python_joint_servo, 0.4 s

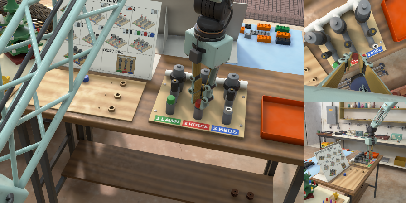R joints 43 49 97 0 34 16, 628 -565 891, 1 0 -100, -87 -50 -1, 26. Torso joints 177. Base. Camera -273 -190 1662, 75 -18 -63, -21 -98 3
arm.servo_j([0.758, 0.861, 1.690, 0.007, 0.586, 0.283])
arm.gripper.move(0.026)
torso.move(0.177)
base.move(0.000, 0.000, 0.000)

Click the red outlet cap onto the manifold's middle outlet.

arm.servo_j([0.757, 0.882, 1.687, 0.002, 0.575, 0.288])
arm.gripper.move(0.018)
